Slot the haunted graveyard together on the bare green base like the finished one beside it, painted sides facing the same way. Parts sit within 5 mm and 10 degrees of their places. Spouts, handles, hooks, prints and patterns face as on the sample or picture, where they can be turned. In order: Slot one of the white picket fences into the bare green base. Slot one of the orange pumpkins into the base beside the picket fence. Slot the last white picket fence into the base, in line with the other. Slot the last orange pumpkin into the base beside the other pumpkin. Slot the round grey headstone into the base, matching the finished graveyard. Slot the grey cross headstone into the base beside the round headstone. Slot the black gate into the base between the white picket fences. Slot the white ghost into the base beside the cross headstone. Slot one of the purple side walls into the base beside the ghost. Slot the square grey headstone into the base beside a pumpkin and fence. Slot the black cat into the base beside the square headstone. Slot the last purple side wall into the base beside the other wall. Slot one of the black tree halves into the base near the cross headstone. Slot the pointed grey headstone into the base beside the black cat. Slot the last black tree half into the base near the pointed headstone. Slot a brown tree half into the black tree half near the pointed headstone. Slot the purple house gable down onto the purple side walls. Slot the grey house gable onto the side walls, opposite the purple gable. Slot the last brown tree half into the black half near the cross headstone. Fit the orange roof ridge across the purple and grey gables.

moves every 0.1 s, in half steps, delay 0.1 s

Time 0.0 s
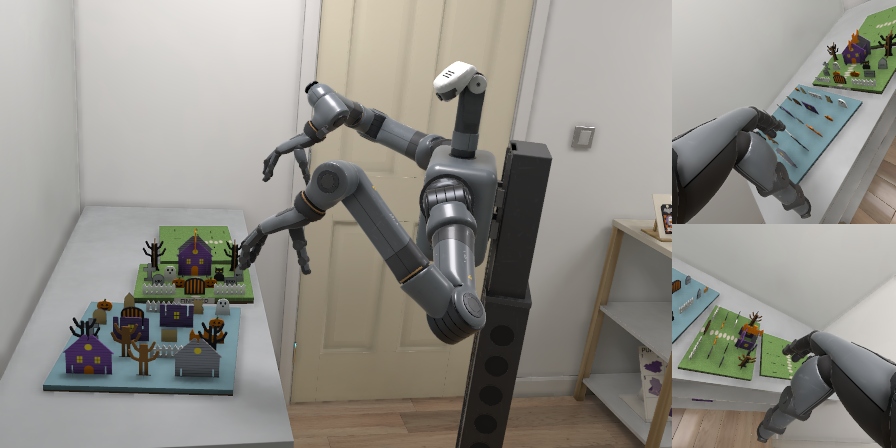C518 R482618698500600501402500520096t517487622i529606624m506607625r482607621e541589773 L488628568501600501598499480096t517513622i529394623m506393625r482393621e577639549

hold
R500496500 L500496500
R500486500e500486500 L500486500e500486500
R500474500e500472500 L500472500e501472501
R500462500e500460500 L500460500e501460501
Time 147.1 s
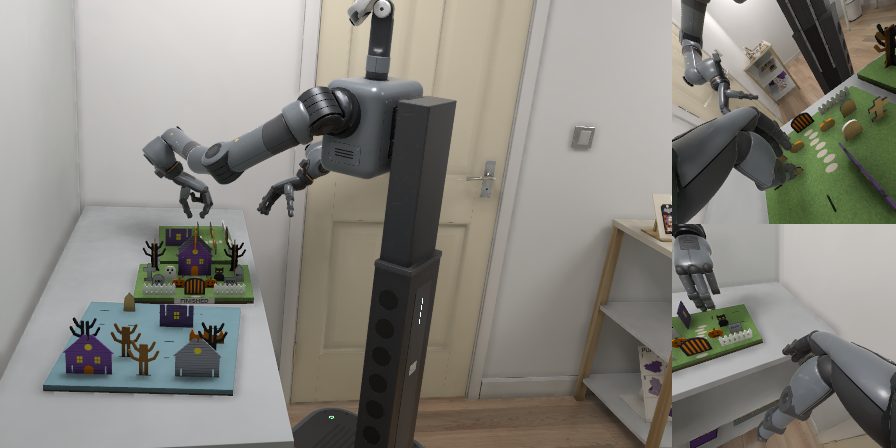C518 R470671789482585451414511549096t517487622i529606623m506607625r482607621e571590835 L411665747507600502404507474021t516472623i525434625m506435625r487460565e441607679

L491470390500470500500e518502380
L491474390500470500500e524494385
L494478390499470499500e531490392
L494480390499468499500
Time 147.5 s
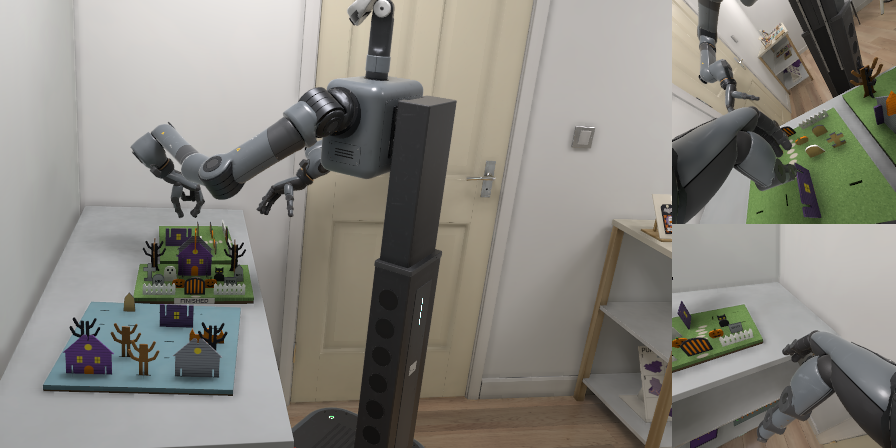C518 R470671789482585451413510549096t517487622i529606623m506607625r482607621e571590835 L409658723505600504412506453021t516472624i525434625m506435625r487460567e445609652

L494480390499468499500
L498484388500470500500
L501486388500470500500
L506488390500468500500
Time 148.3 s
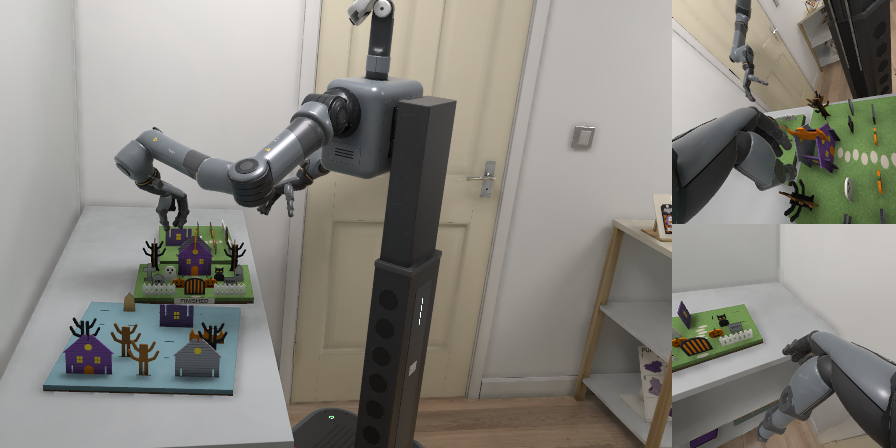C518 R470671789482585451413510549096t517487622i529606623m506607625r482607621e571590835 L410651675503600505443506418021t516472624i525434625m506435625r487460567e469599615

L522502390497470500500
L527504391499468499500
L531508392499468499500
L532510394499470499500
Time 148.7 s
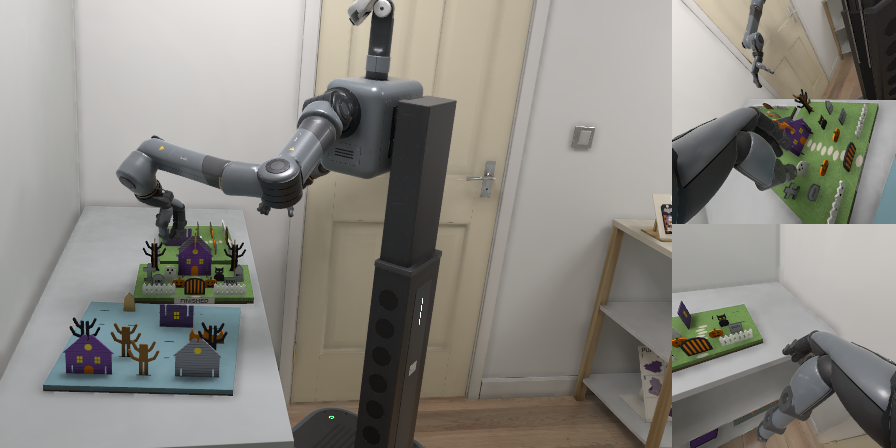C518 R470671789482585451413510549096t517487622i529606623m506607625r482607621e571590835 L415651651502600505465506407021t516472624i525434625m506435625r487460567e486596606

L534512395499470499500
L534514395497468500500
L534516395497468500500e558494493
L535524397499470499500e547494496
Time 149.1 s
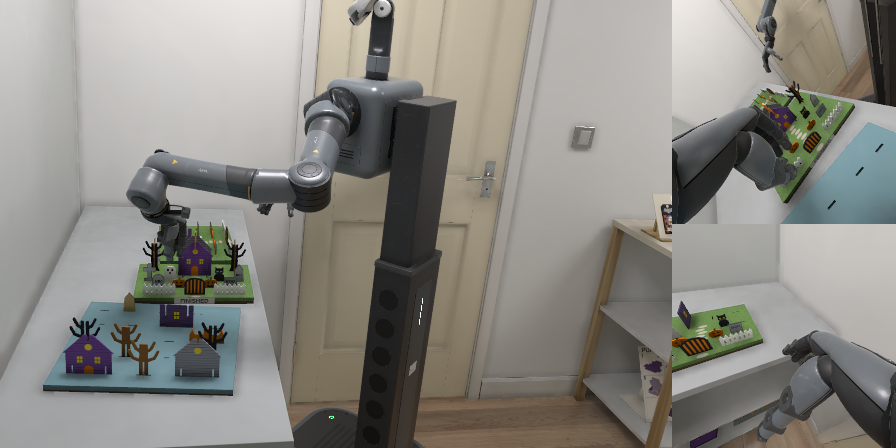C518 R470671789482585451413510549096t517487622i529606623m506607625r482607621e571590835 L422654628500600505488505401021t516472624i525434625m506435625r487460567e502596603

L532532402499474499500e537500500
L525544418499482499500e518508504
L518552439499490501500e503512506
L510548467499496501500
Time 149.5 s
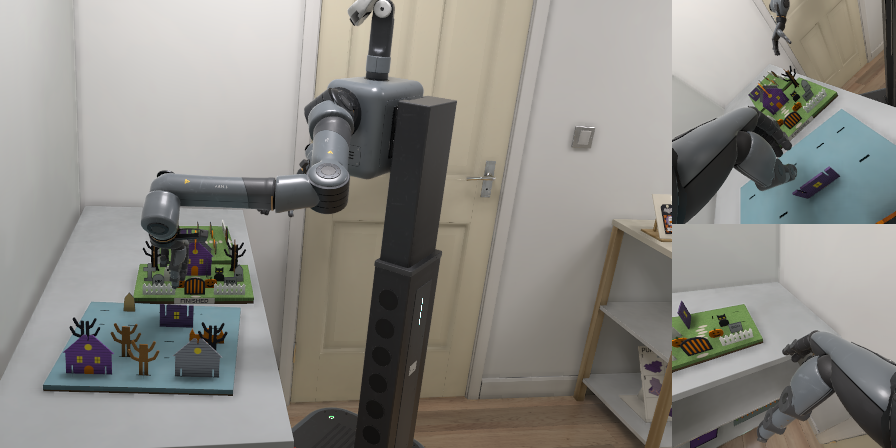C518 R470671789482585451413510549096t517487622i529606623m506607625r482607621e571590835 L430661607500600504507504400021t516472624i525434625m506435625r487460567e510596603

L503534489
L500516500
hold
hold
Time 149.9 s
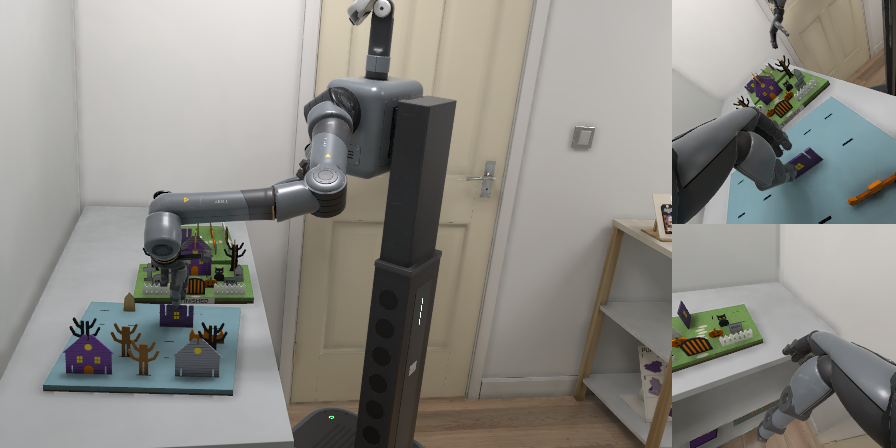C518 R470671789482585451413510549096t517487622i529606623m506607625r482607621e571590835 L431668603499600504509504400021t516472624i525434625m506435625r487460567e509598604

hold
L500510500499500499500t501497500i500503500m500503500
L500520500t501495500i499505500m500505500
L500524500499500499500i499506500m500505500
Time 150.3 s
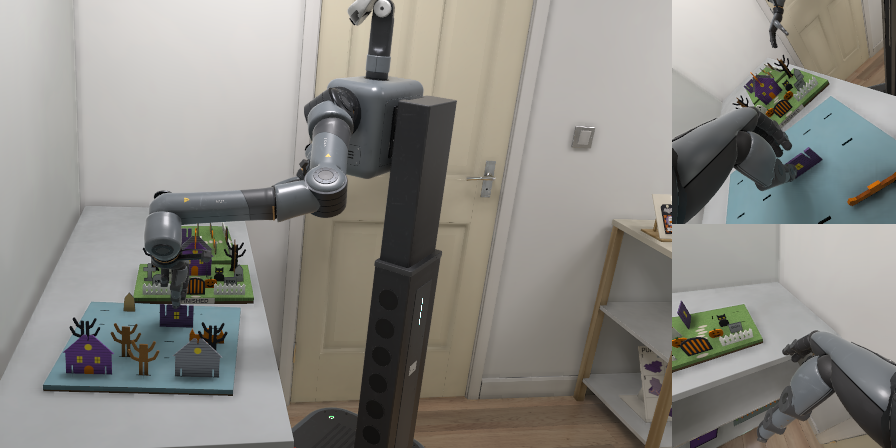C518 R470671789482585451413510549096t517487622i529606623m506607625r482607621e571590835 L431668603499600504509504400021t516472624i525434625m506435625r487460567e509598604

L500522500t500496500i499506500m500505500
L500518500t500496500i499506500m500505500
L500512500t500496500i499506500m500505500
Lt500496500i499506500m500505500
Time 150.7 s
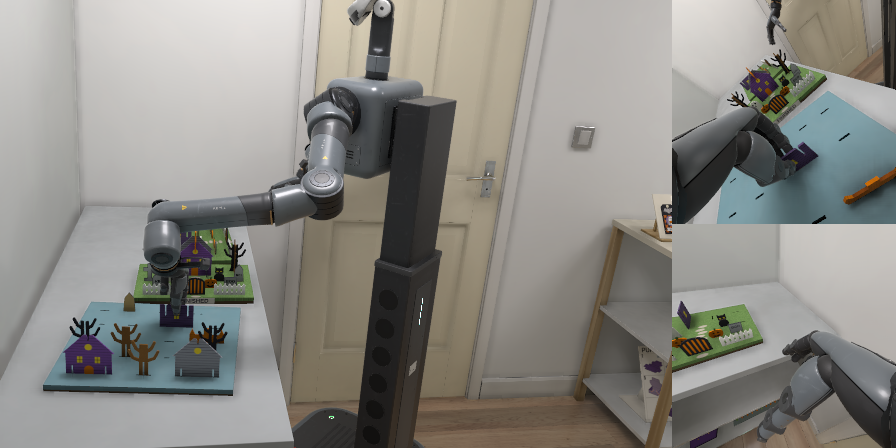C518 R470671789482585451413510549096t517487622i529606623m506607625r482607621e571590835 L431674603500600503509503400007t517466624i524442625m506442625r487460567e507600605

Lt500496500m500505500
Li500503499
Lt501490496i499507497m500504497r500500499
Lt502479491i499511495m500509494r500500497
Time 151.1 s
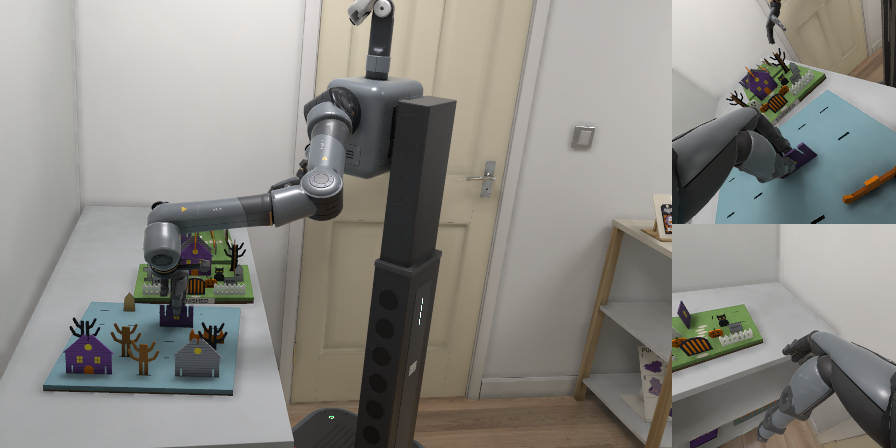C518 R470671789482585451413510549096t517487622i529606623m506607625r482607621e571590835 L431674603500600503509503400000t517464624i524447625m506447625r487460567e507600605

Lt504471486i499515493m500512492
Li499515493r500500497
Li499516493r500500497
L500498500r500500497
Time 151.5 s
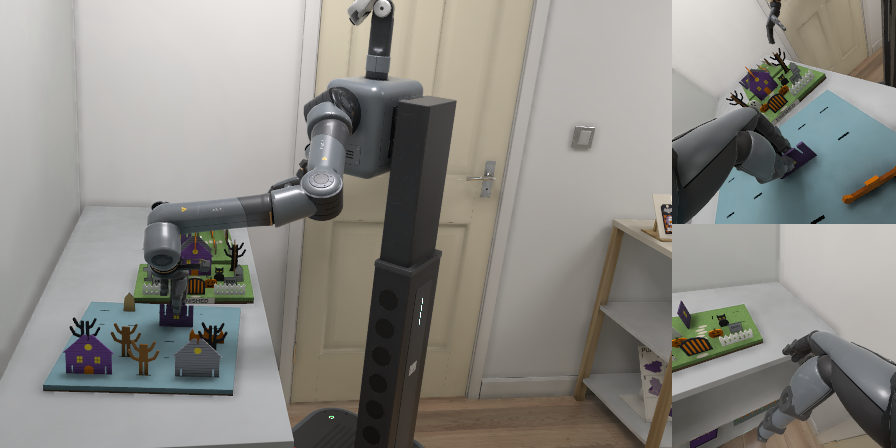C518 R470671789482585451413510549096t517487622i529606623m506607625r482607621e571590835 L431675603500600503509503400000t517461623i524448625m506448624r487460564e507600605

L500488500r500500497
L500474503
L497456511r500499497
L496442527
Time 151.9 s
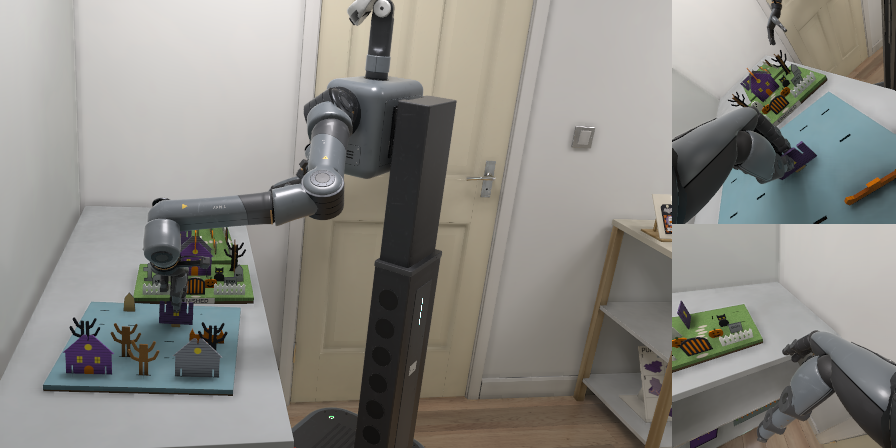C518 R470671789482585451413510549096t517487622i529606623m506607625r482607621e571590835 L431672603500600503509503400000t517461623i524447625m506448624r487460560e508599604

L489434551
L482436572500498500500r500499498e511482492
L479444586500496500500e504484493
L476450592
